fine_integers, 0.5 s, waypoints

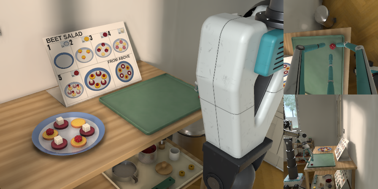R 452 -485 64, 32 -21 -92, -77 51 -38, 45, tips 0 -29 200, 25 14 199, -26 15 199. Base. Camera -251 497 686, 65 -58 -49, -65 -76 2
45209,-48519,6400,-13841,25620,-5132,4532,0,-2907,19968,2485,1408,19922,-2558,1480,19941,0,0,0

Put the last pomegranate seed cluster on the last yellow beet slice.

46470,-49131,2830,-13850,25614,-5125,4595,0,-2928,19972,2513,1433,19929,-2584,1508,19948,-4,4,0
